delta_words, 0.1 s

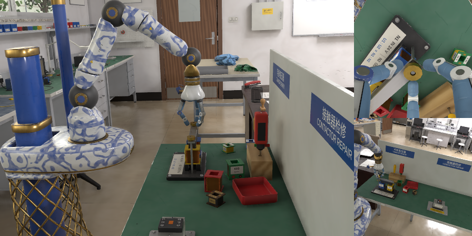R 49 391 1393, 1 100 0, 99 -1 12, 36, tips 0 -26 146, 23 13 147, -22 13 146. Base. Camera 545, -1 26 97, 100 4 0

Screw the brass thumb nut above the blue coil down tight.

R right 0 ccw 28 open 1t500500500i500500500m500500500 B500500500
